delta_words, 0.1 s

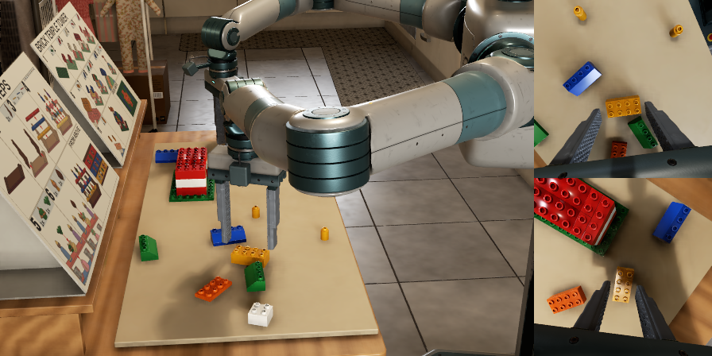R -109 652 1669, 0 100 0, -42 0 91, 43. L -44 651 1192, 0 100 0, 95 0 -31, 75. Base. Camera 711, -1 41 91, 100 2 0

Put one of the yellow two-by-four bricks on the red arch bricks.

R down 9 tipaway 0 L right 0 B500500500
